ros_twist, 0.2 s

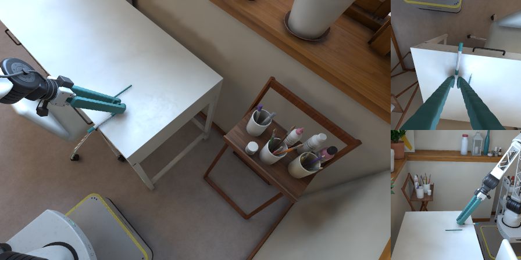R 677 281 43, 51 0 -86, 0 100 0, 10. Camera 536 -279 873, 33 27 -91, 70 -71 5

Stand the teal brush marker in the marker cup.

twist: {linear: {x: -0.092, y: -0.011, z: 0.080}, angular: {x: 0.25, y: 0.03, z: 0.00}}
gripper: {position: 0.034}
